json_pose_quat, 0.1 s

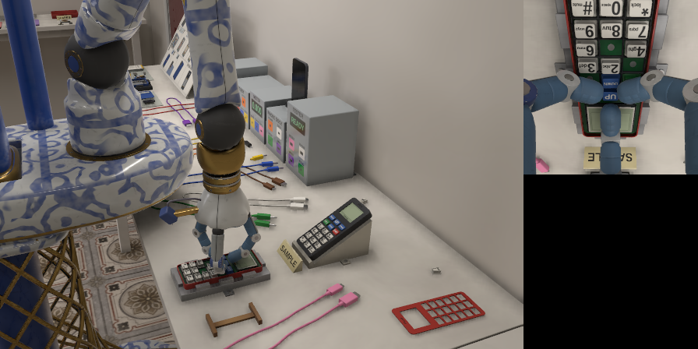R 198 -278 29, -1 0 -100, 50 87 -1, 14, tips 0 -16 132, 13 7 132, -13 7 132. Base. Camera -22 -981 567, 34 83 -45, 93 -38 0
{"arm": {"position": [0.198, -0.278, 0.029], "rotation": [0.003, -0.258, -0.966, 0.002], "gripper": 0.014, "thumb": [0.000, -0.016, 0.132], "index": [0.013, 0.007, 0.132], "middle": [-0.013, 0.007, 0.132]}, "base": [0.000, 0.000, 0.000]}

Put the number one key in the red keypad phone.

{"arm": {"gripper": 0.017, "index": [0.014, 0.008, 0.132], "middle": [-0.015, 0.008, 0.132]}}
